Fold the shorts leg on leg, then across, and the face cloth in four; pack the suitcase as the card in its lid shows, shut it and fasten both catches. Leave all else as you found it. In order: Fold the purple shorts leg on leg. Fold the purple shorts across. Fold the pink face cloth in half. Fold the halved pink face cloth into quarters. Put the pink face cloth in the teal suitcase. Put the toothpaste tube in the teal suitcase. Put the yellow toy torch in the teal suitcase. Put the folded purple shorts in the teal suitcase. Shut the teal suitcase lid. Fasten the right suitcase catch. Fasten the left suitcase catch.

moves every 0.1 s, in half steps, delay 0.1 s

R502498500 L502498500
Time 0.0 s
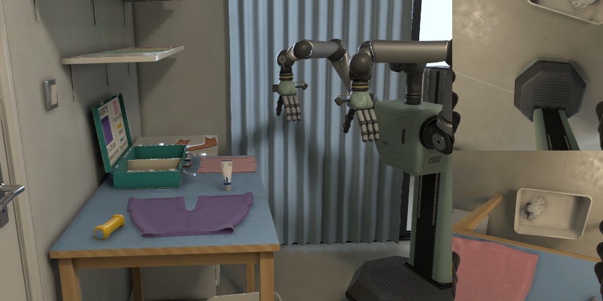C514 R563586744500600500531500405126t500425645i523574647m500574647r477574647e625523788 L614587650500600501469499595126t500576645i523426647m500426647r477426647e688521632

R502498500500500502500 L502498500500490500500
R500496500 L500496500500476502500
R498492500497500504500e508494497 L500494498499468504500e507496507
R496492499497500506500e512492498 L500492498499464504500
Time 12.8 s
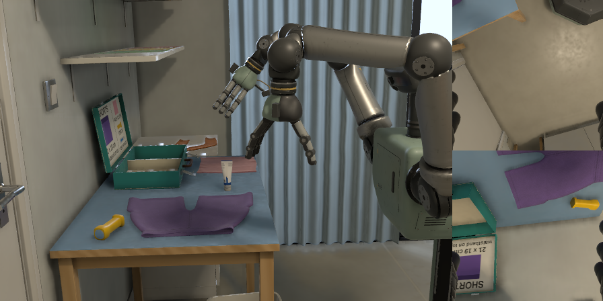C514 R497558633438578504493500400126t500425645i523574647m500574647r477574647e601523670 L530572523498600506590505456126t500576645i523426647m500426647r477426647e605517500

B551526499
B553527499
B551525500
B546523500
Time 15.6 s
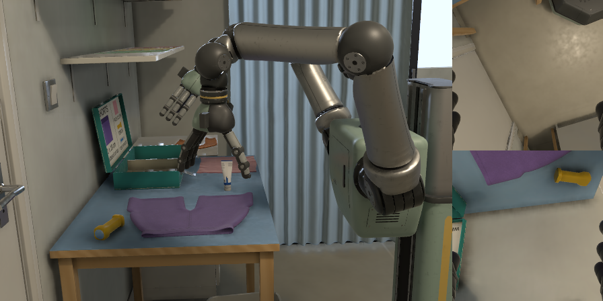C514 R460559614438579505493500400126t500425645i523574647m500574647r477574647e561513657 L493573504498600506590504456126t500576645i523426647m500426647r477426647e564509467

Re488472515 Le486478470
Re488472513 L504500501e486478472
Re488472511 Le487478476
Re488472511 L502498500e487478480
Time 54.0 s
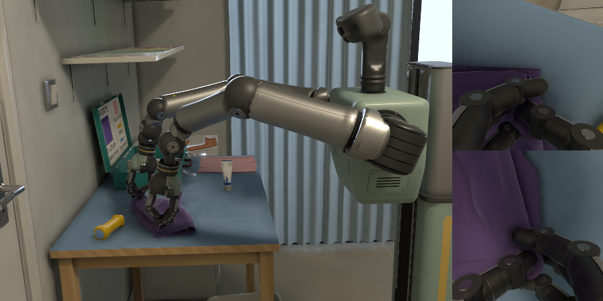C514 R423633639475597500404476483000t500500640i523496641m500515648r477492639e513546649 L450633575480598500404481480000t500498639i523508640m500484649r477501643e512537522

R516496504501502496500 L515498496500498498500
R517496506 L515498496
R517498506 L515500496500500498500
R515498506500502498500 L513500496500500498500
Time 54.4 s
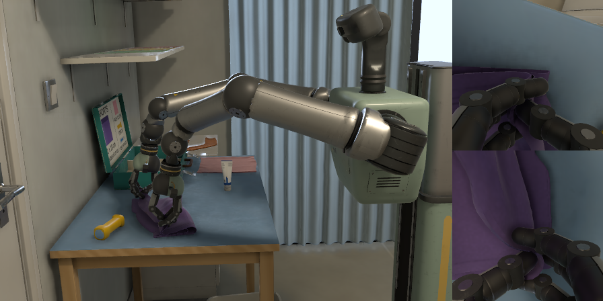C514 R426633639477597500404478484000t500500640i523496641m500515648r477492639e514545651 L452633575482598500404482480000t500498639i523508640m500484649r477501643e512537521

R514498504501502496500 L511500495500500498500
Rt500519487
hold
hold
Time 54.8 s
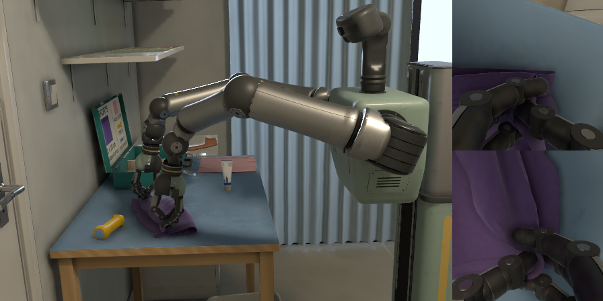C514 R427633639479598500403479485000t500500640i523496641m500515648r477492639e515545652 L453633575483598500404483480000t500498639i523508640m500484649r477501643e512536521

R508488503502500502500 L507492495
R510476503501500504500 L509486495
R512468504499502506500 L509482495498502500500
R514466504499502506500 L508482497
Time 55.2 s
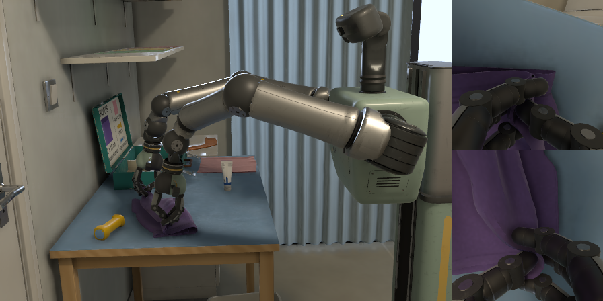C514 R428630639477597500404478485000t500500640i523496641m500515648r477492639e516544654 L454631575483598500403483480000t500498639i523508640m500484649r477501643e512535520

R516466504501500506500 L510480497500502500500
R518466502501500506500e516478518 L510480497
R520462501499502506500 L511480495500502500500
R522460503 L515480496
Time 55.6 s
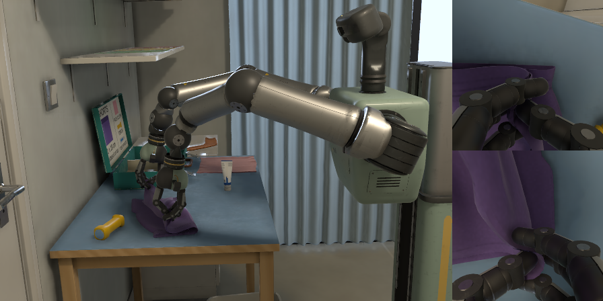C514 R431623640473596500405473485000t500500640i523496641m500515648r477492639e520539660 L456628576483598500403483482000t500498639i523508640m500484649r477501643e513533520

R524460503499502504500 L516480498500502500500
R526460503499502504500 L516480498500504500500
R530460504499502504500 L518478498
R534460505501502504500 L520478499498504498500
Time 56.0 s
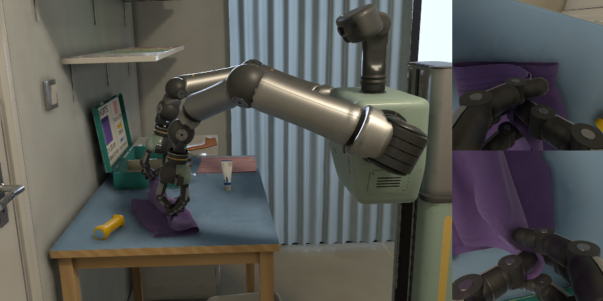C514 R436616640470595500405470487000t500500640i523496641m500515648r477492639e525536665 L458624576483599500403483484000t500498639i523508640m500484649r477501643e514530518

R536460503 L523480497
R538460503500502502500 L522482499500504498500
R540464501498504502500 L523482497
R542466504e527484522 L525484497498504498500
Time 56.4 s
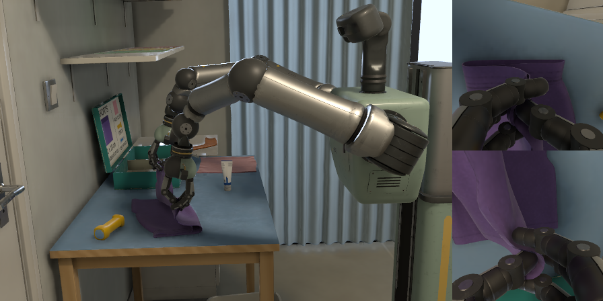C514 R443608641468595500406468489000t500500640i523496641m500515648r477492639e532532671 L463620576484599500402484487000t500498639i523508640m500484649r477501643e515527517

R542468504500502500500 L524484499
R544466504500504498500 L526484499500502498500
R544468504499504494500 L526486499500502498500
R544470502499502492500 L526486499499504496500
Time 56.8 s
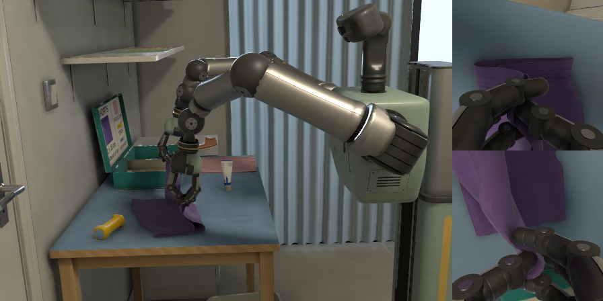C514 R451602642468595500406468491000t500500640i523496641m500515648r477492639e538529676 L467617577485599500402485489000t500498639i523508640m500484649r477501643e516524516

R544474502499502492500e516478502 L524488499
R546478504499504490500e518470498 L526488499501502496500
R544480502499504490500e516476498 L526490499501502496500
R542484502501502492500e516480500 L525494497
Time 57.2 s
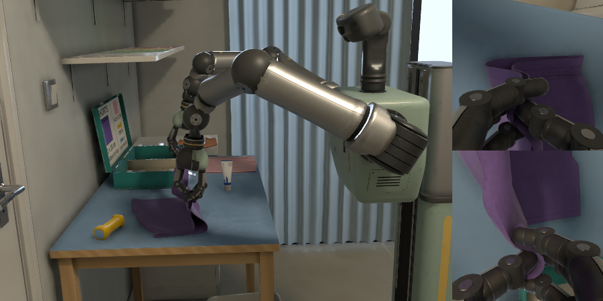C514 R460597642474597500404474493000t500500640i523496642m500515648r477492639e542525678 L472615578488599500401488491000t500498639i523508640m500484649r477502643e517522515

R542486502501502492500e518478500 L524496499498502498500
R542488502499502492500e518484502 L524496499
R542490504499502492500e514492504 L524498499500502498500
R540490503499502492500e514488502 L522496499501502496500
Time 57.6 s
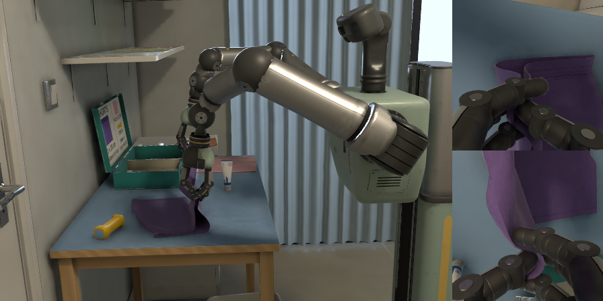C514 R469596642479598500402479495000t500500640i523496642m500515648r477492639e547521678 L477614578489599499401489493000t500498639i523508640m500484649r477502643e517521514

R536492501501502492500e514482498 L521496497
R534492501501502494500e512486500 L519498496500502498500
R532494500501502494500e510494503 L517498496500502498500
R530496502499502494500e508498503 L516498498498502498500
